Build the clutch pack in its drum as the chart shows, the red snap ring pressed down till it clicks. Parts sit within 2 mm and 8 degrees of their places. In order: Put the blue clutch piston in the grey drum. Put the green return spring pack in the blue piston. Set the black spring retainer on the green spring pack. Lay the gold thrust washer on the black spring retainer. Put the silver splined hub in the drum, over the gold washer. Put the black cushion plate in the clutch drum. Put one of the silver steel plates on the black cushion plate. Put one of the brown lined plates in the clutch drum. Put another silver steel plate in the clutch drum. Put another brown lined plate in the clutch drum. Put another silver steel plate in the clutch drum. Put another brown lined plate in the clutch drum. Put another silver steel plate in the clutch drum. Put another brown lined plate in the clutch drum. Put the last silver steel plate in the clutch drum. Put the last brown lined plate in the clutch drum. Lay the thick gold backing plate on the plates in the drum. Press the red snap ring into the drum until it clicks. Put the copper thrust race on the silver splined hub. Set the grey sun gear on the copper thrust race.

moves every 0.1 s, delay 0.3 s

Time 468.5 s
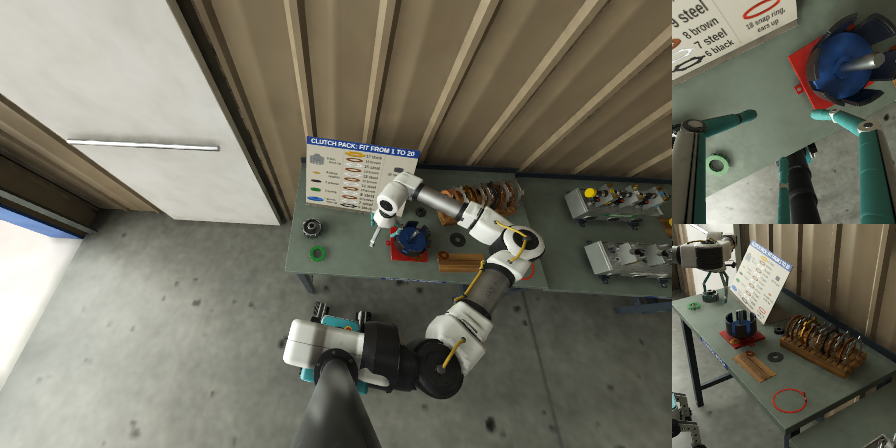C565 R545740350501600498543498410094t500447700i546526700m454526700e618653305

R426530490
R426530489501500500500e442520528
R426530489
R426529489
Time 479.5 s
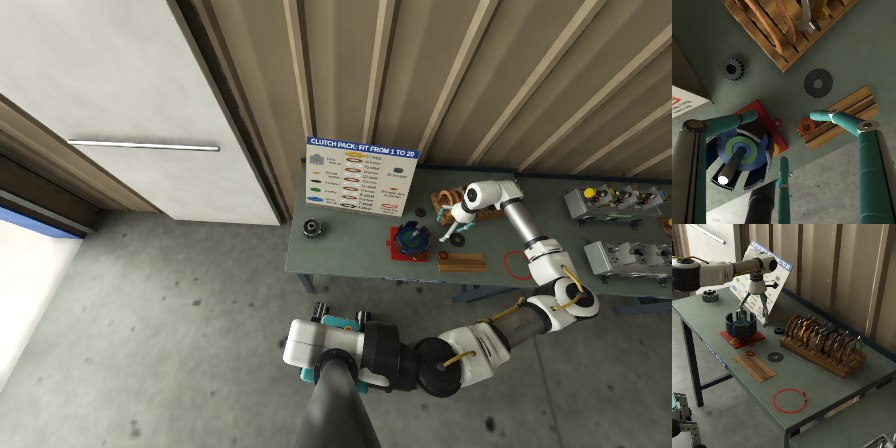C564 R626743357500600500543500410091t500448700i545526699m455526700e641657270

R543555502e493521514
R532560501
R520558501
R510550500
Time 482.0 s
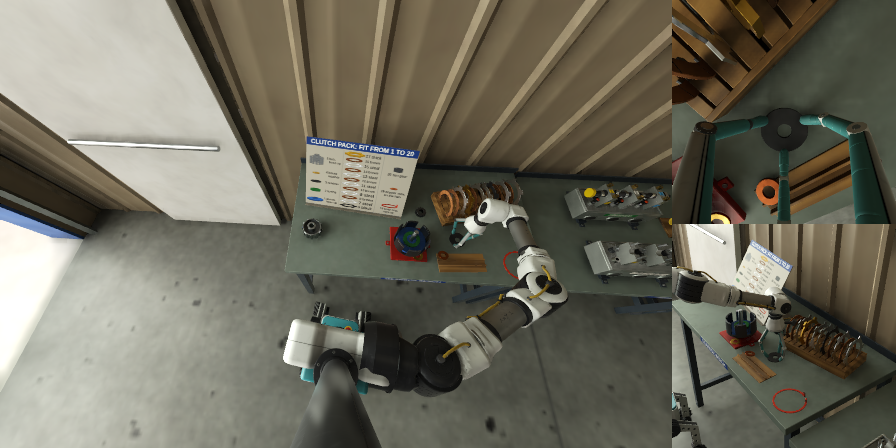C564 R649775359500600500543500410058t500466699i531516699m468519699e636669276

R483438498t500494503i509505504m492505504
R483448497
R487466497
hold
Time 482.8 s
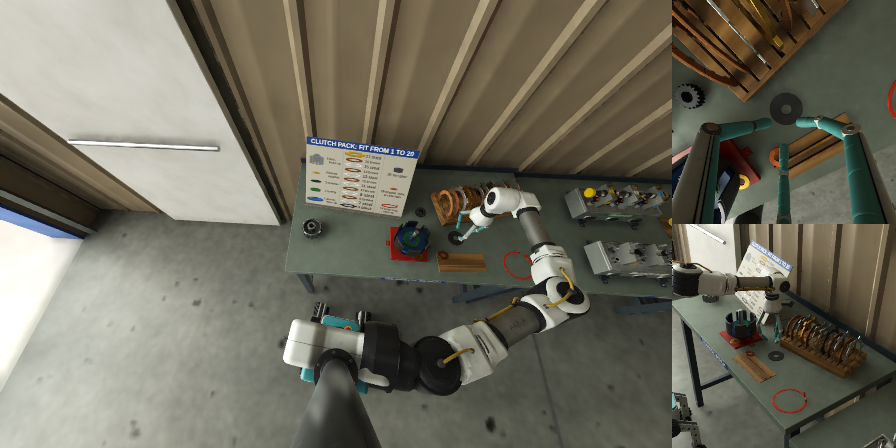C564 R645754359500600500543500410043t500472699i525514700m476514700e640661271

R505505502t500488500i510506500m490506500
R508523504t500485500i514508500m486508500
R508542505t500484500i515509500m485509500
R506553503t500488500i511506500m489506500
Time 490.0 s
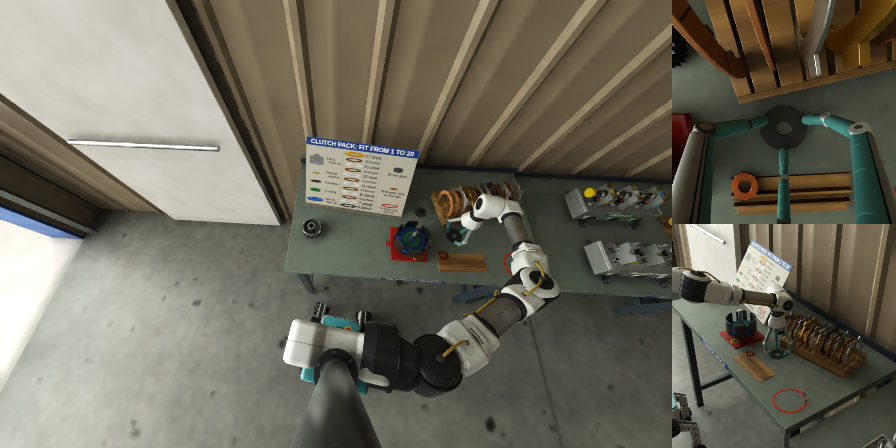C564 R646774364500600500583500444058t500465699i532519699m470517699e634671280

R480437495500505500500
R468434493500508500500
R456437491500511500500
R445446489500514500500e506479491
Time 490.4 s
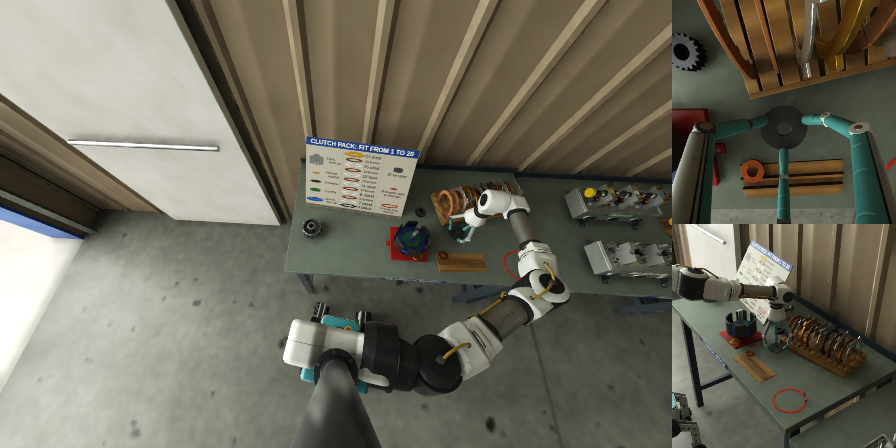C564 R644761363500600500581500442058t500465699i532519699m470517699e637665276

R436455488499516500500e503482496
R430464486499517500500
R426470486499518500500
R424474485500519500500
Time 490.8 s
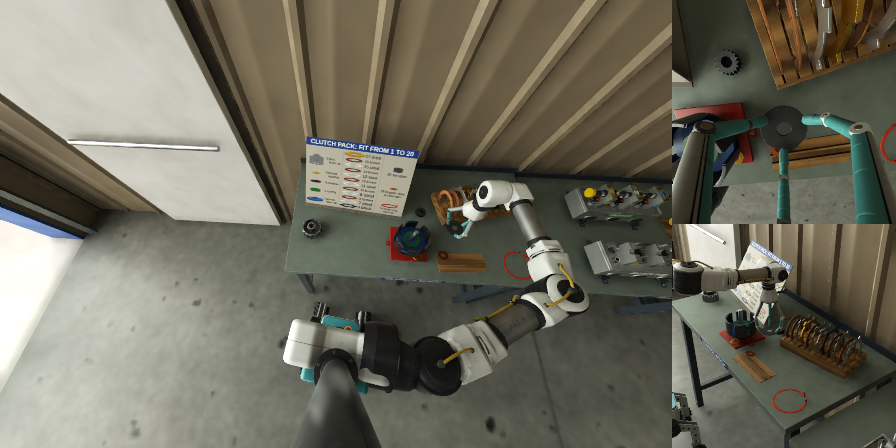C564 R632746362500600501575500434058t500465699i532519699m470517699e639660273

R424475485500519500500
R426478485500519501500
R431480486500518501500
R445491489499514501500
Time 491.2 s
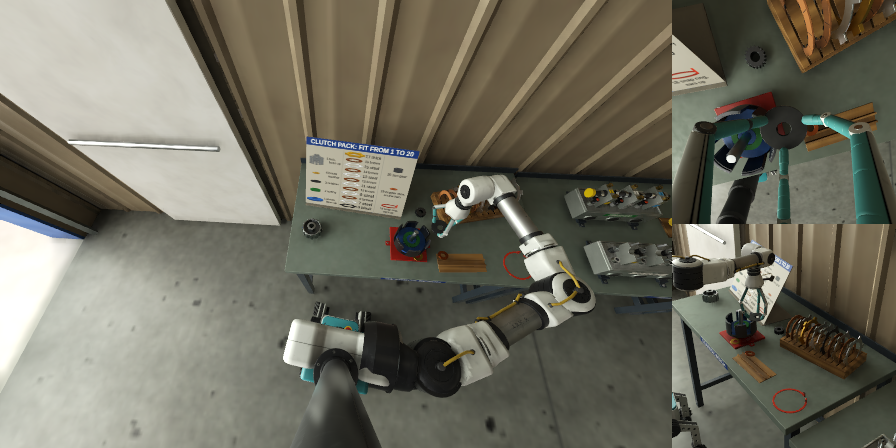C564 R608736357501600501559500419058t500466699i532519699m470517699e639656274

R461501492499510500500
R478506495
hold
hold
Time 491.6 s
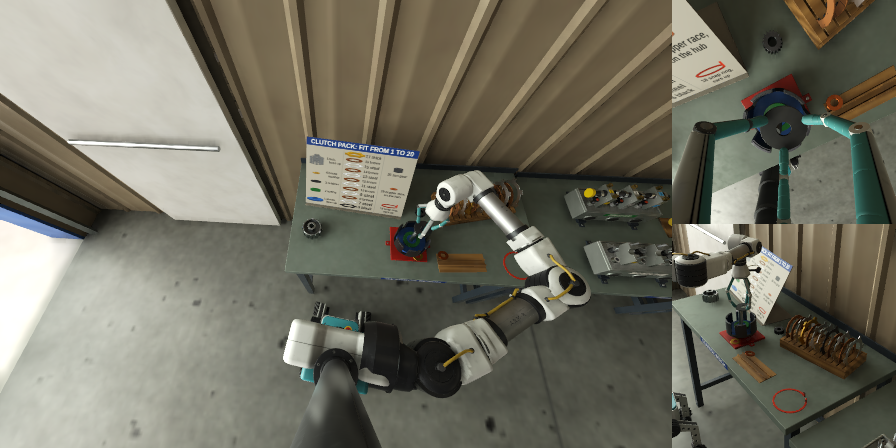C564 R592732354500600501546500411058t500466699i532519699m470517699e638655278

hold
R499499499
hold
hold
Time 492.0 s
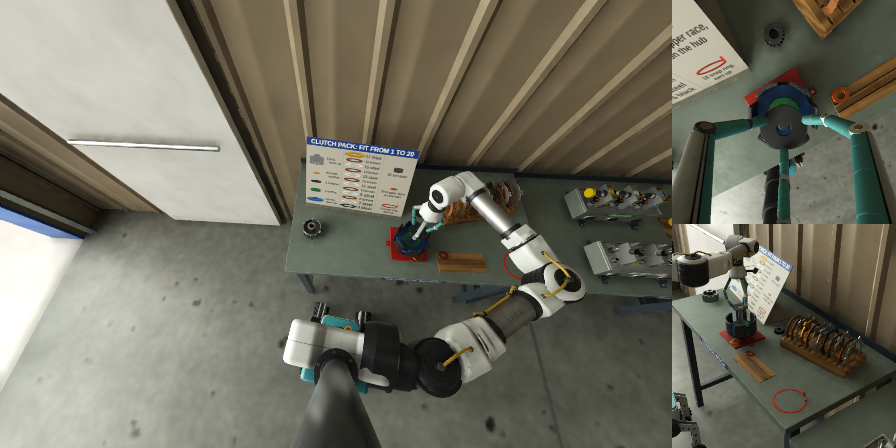C564 R588734354500600500544500410058t500466699i532519699m470517699e637656280

hold
R499500499e502497497
R499502499501500501500
R499503498
R498504498
R499507498
R498510499
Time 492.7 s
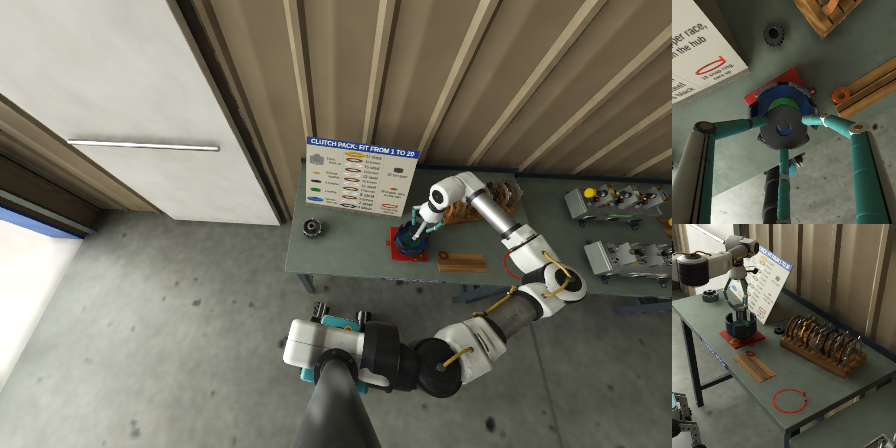C564 R588734354500600500544500410058t500466699i532519699m470517699e637655279

R499514499
R498519499
R499527499
R499534499
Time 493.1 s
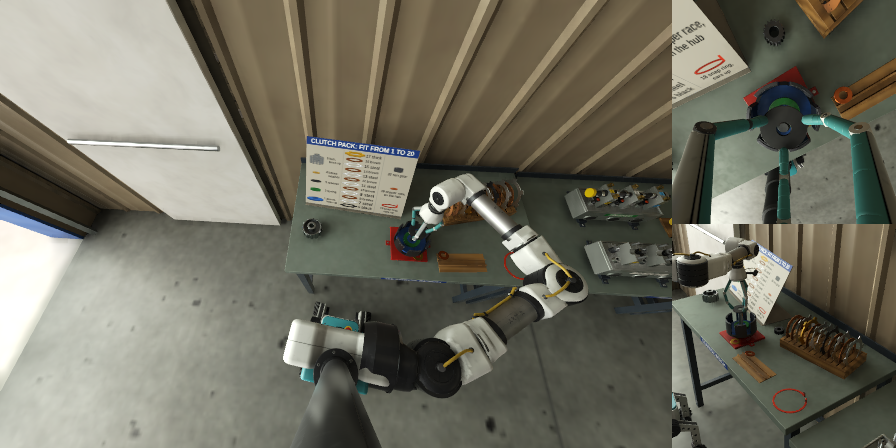C564 R588736353499600500543501410058t500466699i532519699m470517699e637655279

R499539499
R499540499
R499535499
R498527499
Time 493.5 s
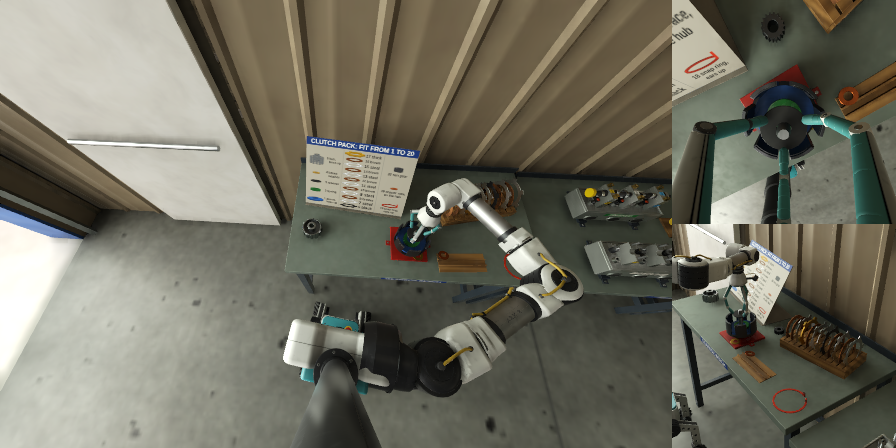C564 R588745353499600500543501410058t500466699i532519699m470517699e636659279

R498516499
hold
hold
R499500499
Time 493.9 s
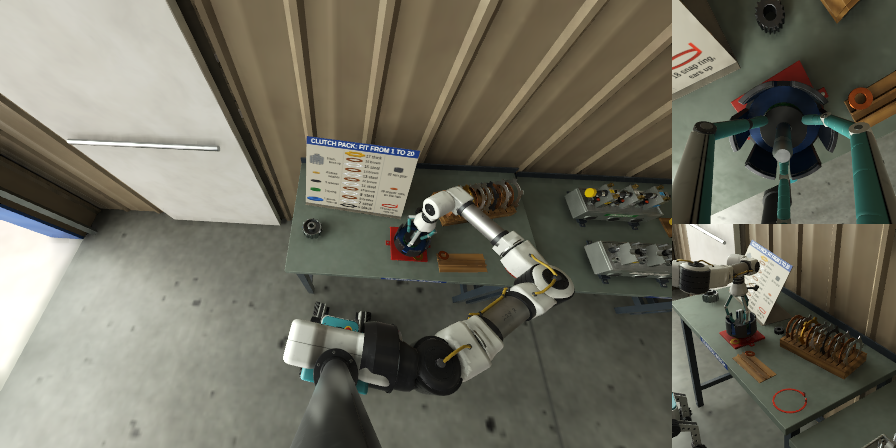C564 R588755353499600500543501410058t500466699i532519699m470517699e636663280

hold
hold
Rt500510498i485491497m513493497
Rt500500499i495497499m503499499
Rt500489500i507503500m491505500
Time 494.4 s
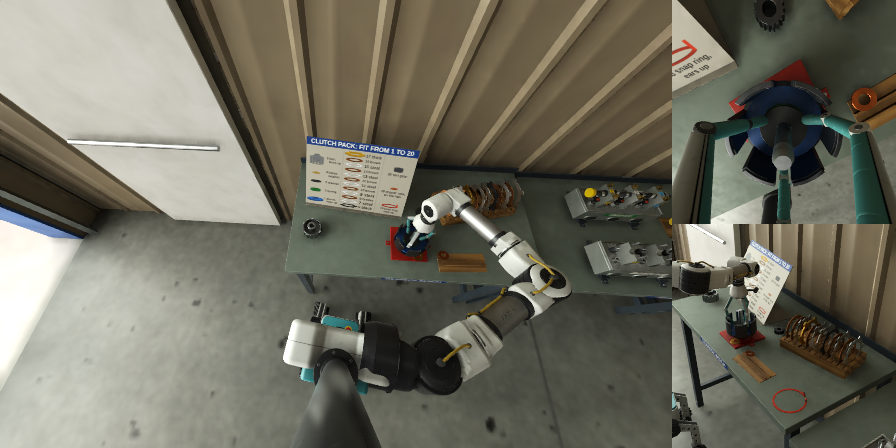C564 R588757353499600500544500410058t500466699i532519699m470517699e636664281

Rt500485501i511506500m487508500
Rt500486502i513507501m486508501
Rt500495500i506504500m494504500
Rt500499500i501501500m499501500
hold
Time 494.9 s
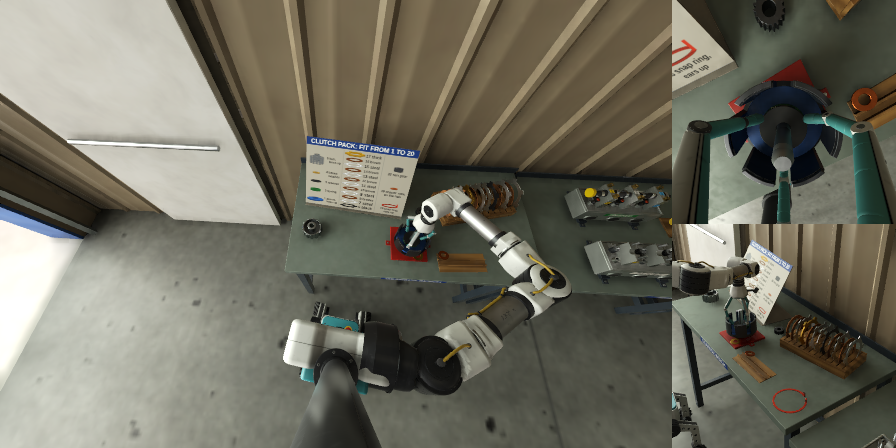C564 R588757353499600500544501410075t500455699i538522699m462522699e636664280

R499493499
R499482499
R500466497501499501500
R501451493502497502500
R505445484505494504500t500494500i505503500m495503500e516479468
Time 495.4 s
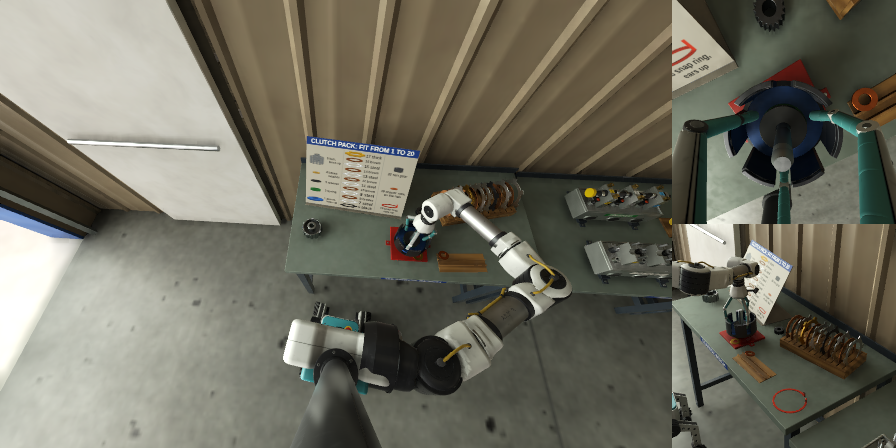C564 R588757353499600500544501410088t500450700i543525699m457525699e636663280

R508446473509490506500t500489500i510505500m490505500
R512458464512487508500
R514473458513485510500
R515488457514483511500
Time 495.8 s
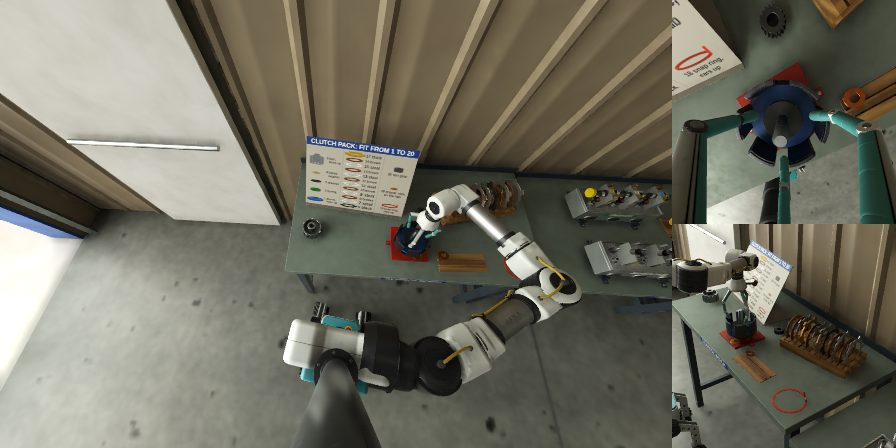C565 R589744351497600503547504412094t500446700i546527699m454527700e640658272

R515498457515483511500
R514507457515483511500
R512513458515483512500
R509521460515483512500
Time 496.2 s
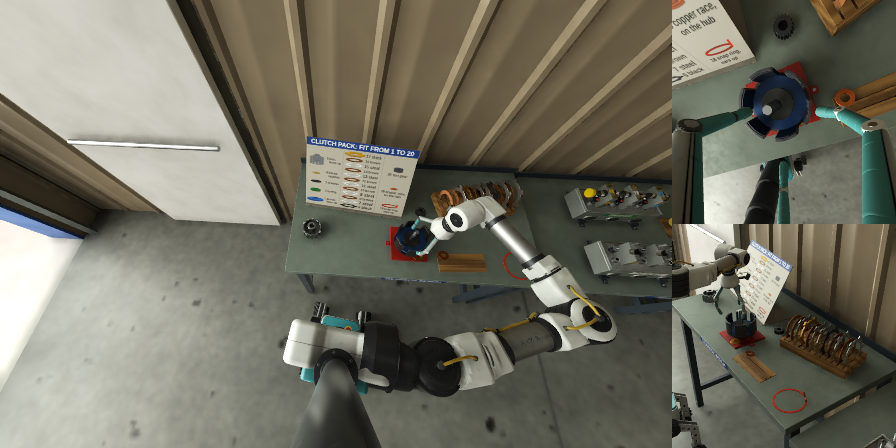C564 R593736341486598516558521422109t500439700i553530699m447530699e646656248

R506529464515482512500
R500540472515484511500
R492551482513486509500
R485556493510490507500
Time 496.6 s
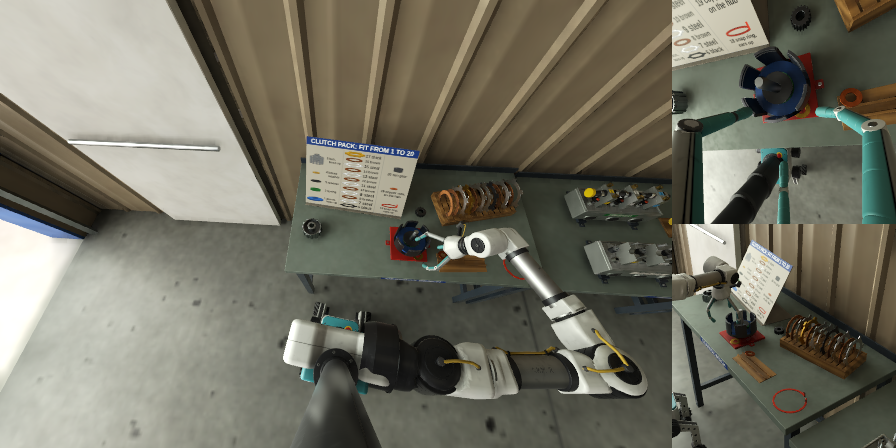C564 R595740329470592527567540438109t500439700i553530699m447530699e646655226

R480554502507493504500
R480545507
R482534508
R487522506
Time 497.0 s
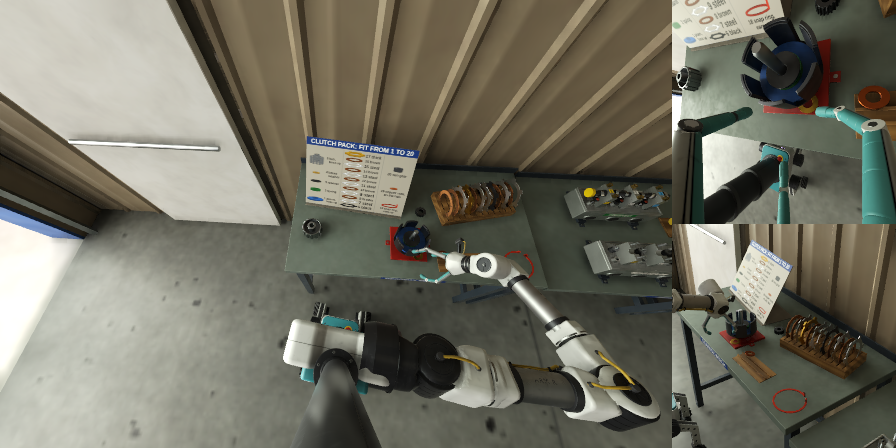C564 R592754325457584533571554454109t500439700i553530699m447530699e645657224

R491512504
hold
hold
hold
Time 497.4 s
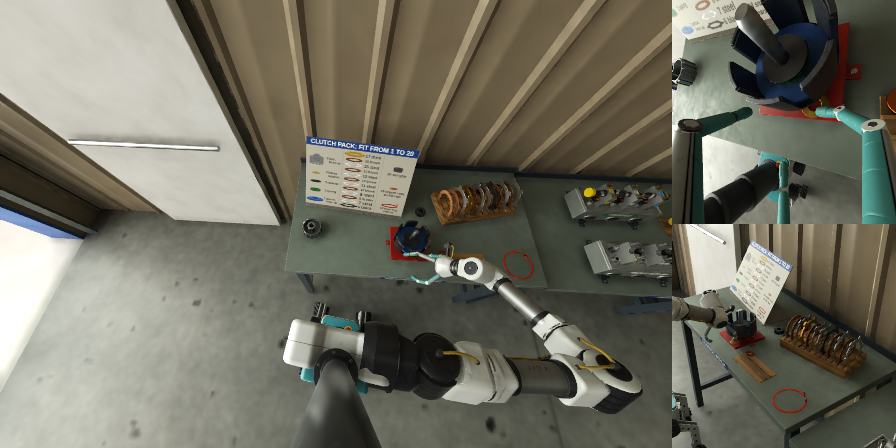C564 R588764327455583534571556457109t500439700i553530699m447530699e646660229

hold
R496501503
R493504507
R492507508
R493509507
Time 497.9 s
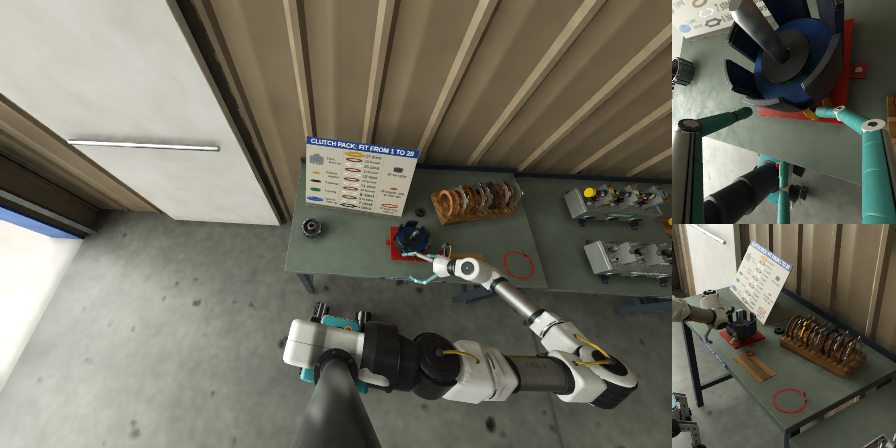C564 R587766328456583534571556457109t500439700i553530699m447530699e646661230

hold
hold
R498500498
R498499496
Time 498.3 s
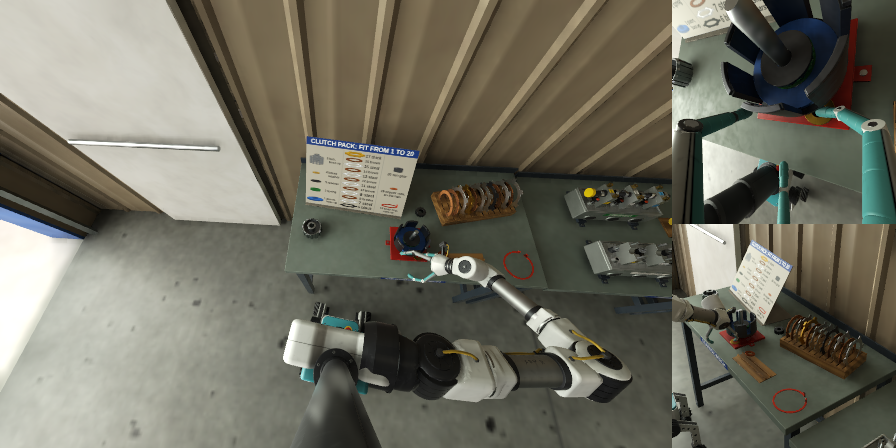C564 R585768330455583534571556457109t500439700i553530699m447530699e646662233

R498499491
R499498487
R500498484
R500498482
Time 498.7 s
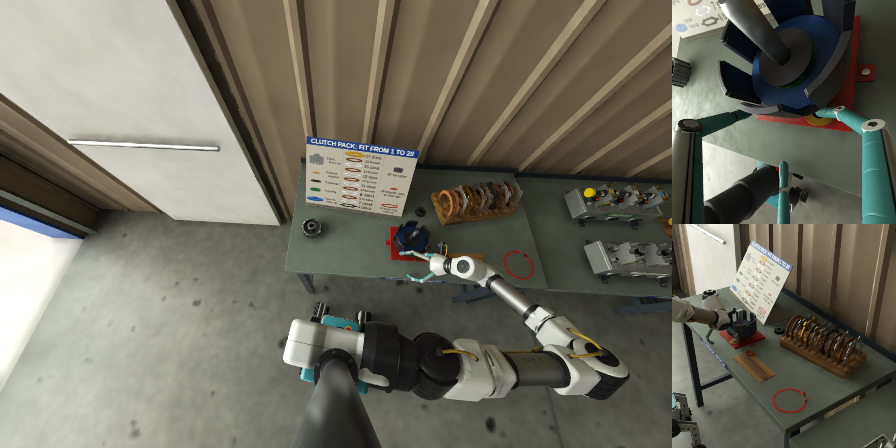C564 R585769330456583534571556457109t500439700i553530699m447530699e646663234

R500499483
R500499485
R500500490
R499502494
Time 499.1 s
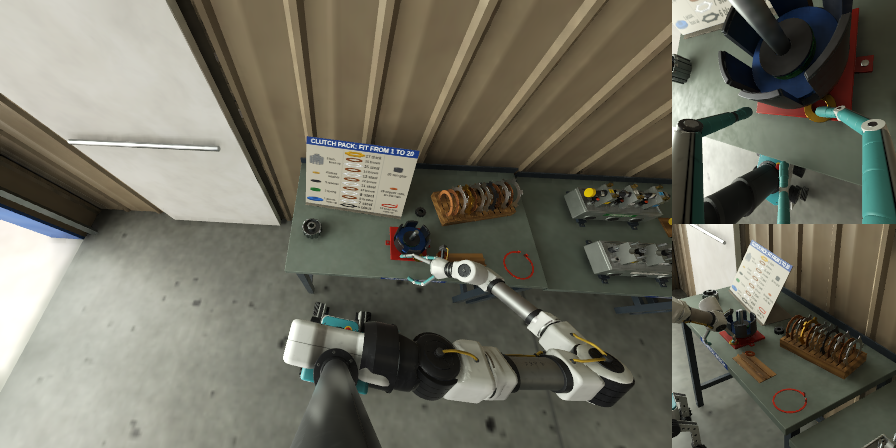C564 R585769325456583534571556457109t500439700i553530699m447530699e646661230

R499504497
R498506499
R498504497
R498502495
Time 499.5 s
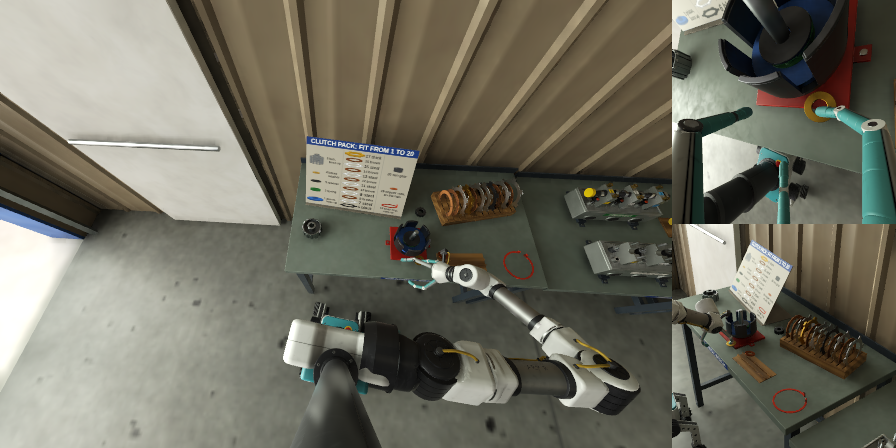C564 R586769322456583534571556457109t500439700i553530699m447530699e646660228

R499501491i500501500
R500501488
R500501486
R501501485
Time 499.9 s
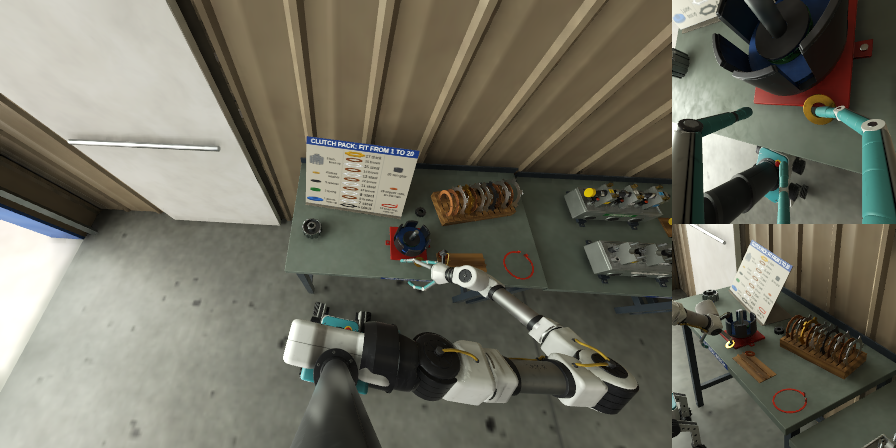C564 R586771321456583534571556457109t500439700i553530699m447530699e646661228

R500501485
R500500485
R500499486
R500499489
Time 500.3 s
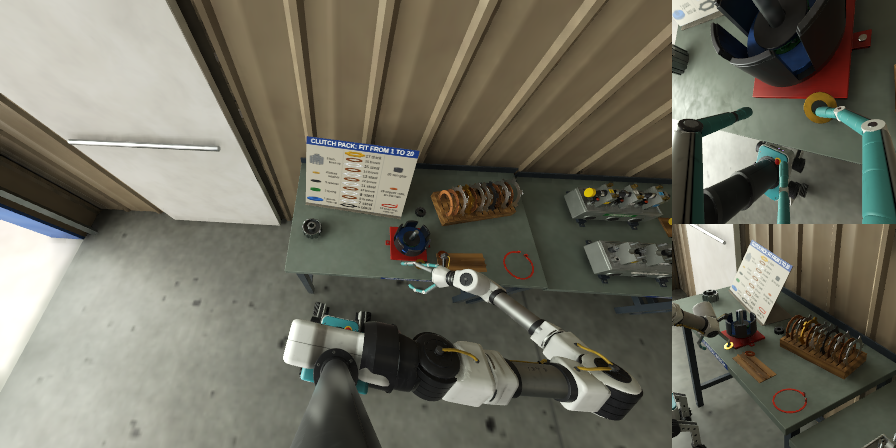C564 R586771318456583534571556457109t500439700i553530699m447530699e645660226

hold
R498497498
R498488502
R499479504499499498500t500502500i497499500m503499500
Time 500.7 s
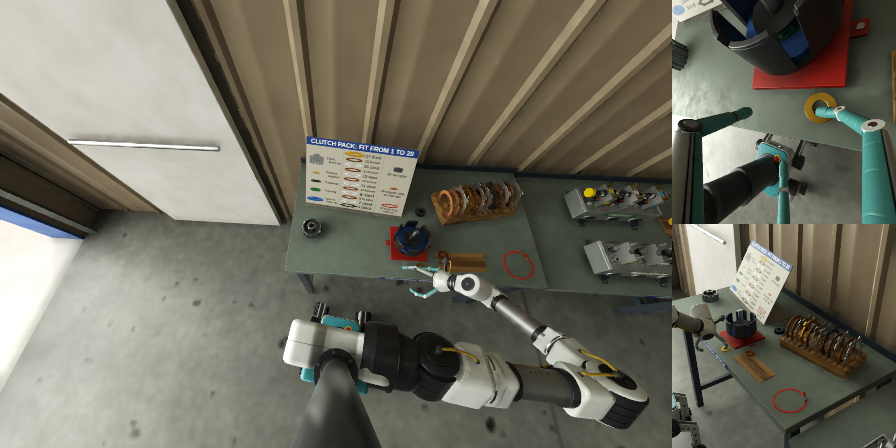C564 R587772314456583534571556457109t500439700i553530699m447530699e645658223

R502476507495498493500t500508500i492496500m507496500
R505479508491497488500t500511500i489494500m511494500
R509484511488497483500t500512500i489494500m510494500
R513489513487497480500t500512500i490494500m510494500
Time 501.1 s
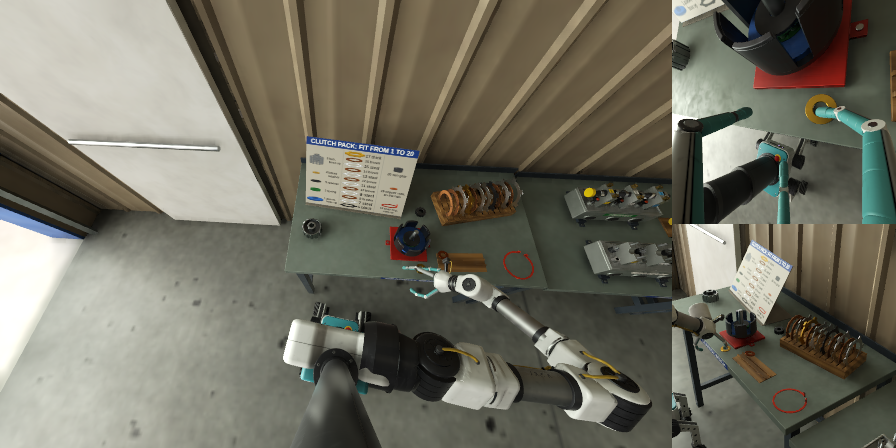C564 R587769314456583534571555457106t500440700i551530699m448530699e645657221

R514491513486497478500t500512500i490494500m510494500
R515492513486497478500t500504499i495497499m506497499e502506545
R514493514486497478500t500501500i499499500m501500500e500505550
R514495514486497478500t500501500i499499500m501500500e498505553
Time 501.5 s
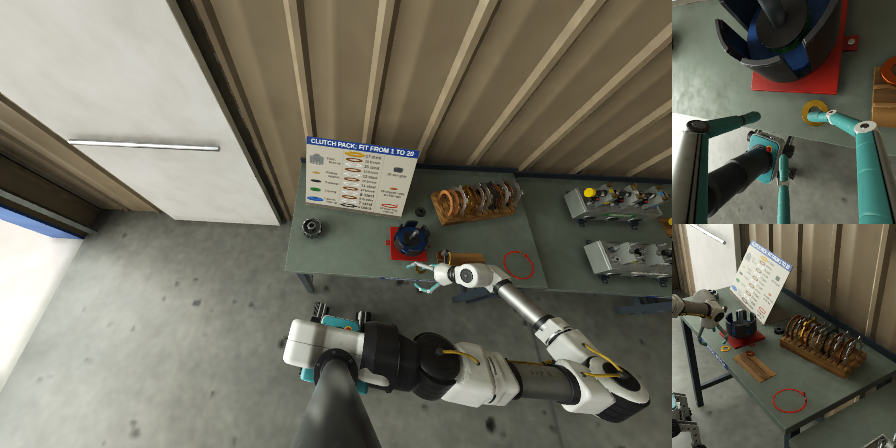C564 R590765317469592522580538454074t500457700i537522699m462522699e646659229

R512501514488497481500t500507499i493496499m507496499
R508509513491497485500t500502500i499499500m501499500
R504516511494498490500t500503500i497498500m503498500
R501519509t500498501i502501501m498501501
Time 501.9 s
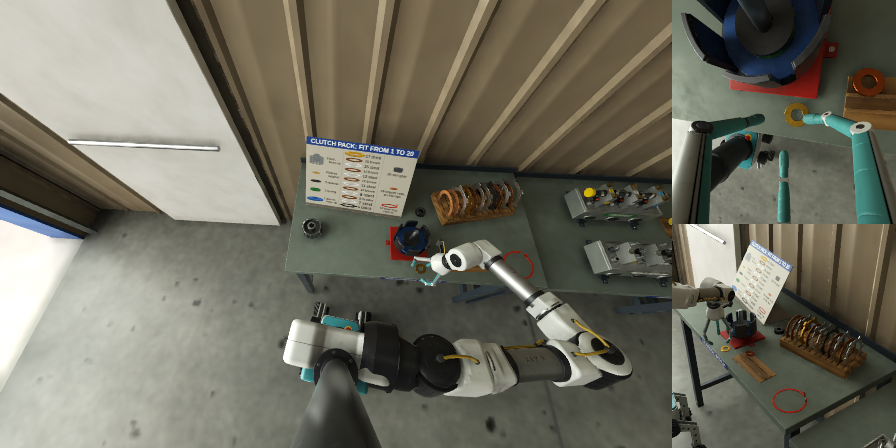C564 R596764319487599509587516454067t500460700i534520699m465520699e646660240

R499515505
hold
Ri501501500
hold
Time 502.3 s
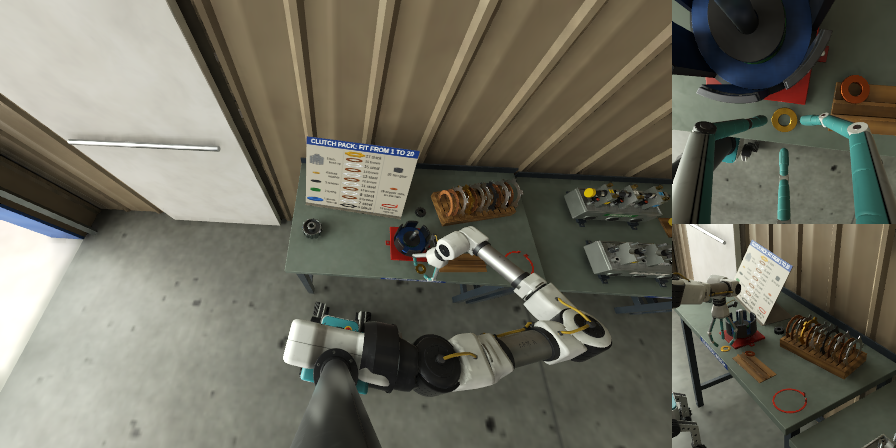C564 R599769322500600500589500455059t500464700i531518699m469518699e645664254

hold
R499506501
R499511502
R499515501
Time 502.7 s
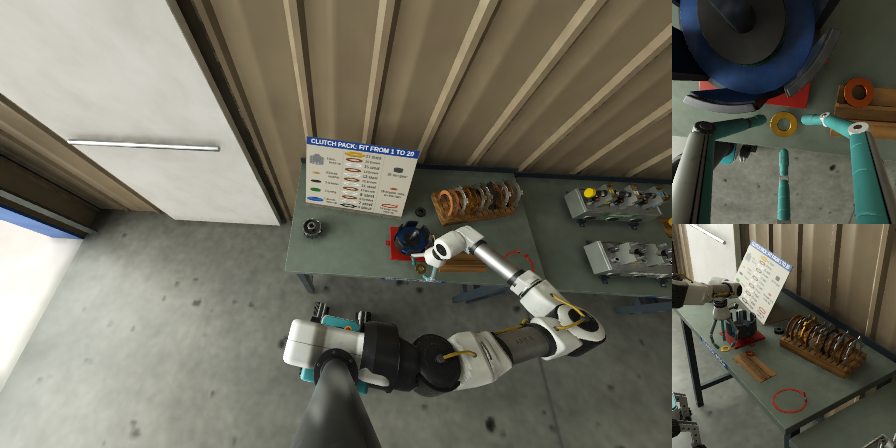C564 R599770323500600500589500455061t500463700i532519699m468519700e644664254

R499515501
R499510500
hold
hold
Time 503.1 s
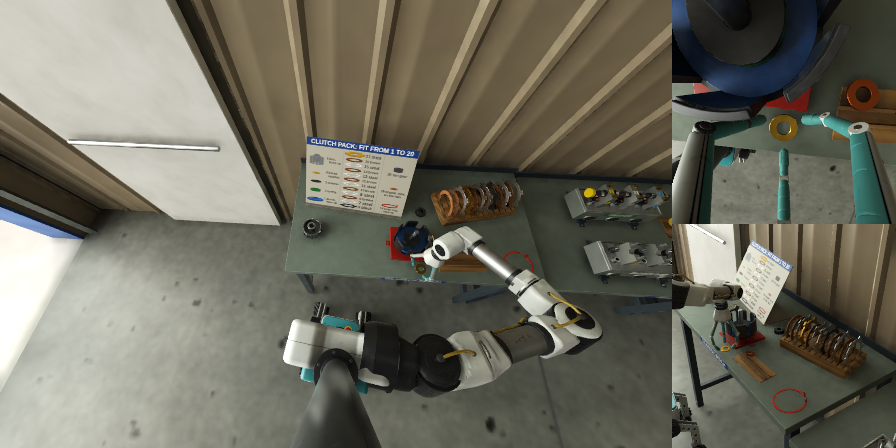C564 R599774323500600500589500455061t500463700i532519699m468519700e644666256

hold
R499499500
R499497500t500503500i498499500m502498500
Rt500509500i493496500m507496500
Rt500512500i490494500m510494500
Rt500513500i490494500m511494500
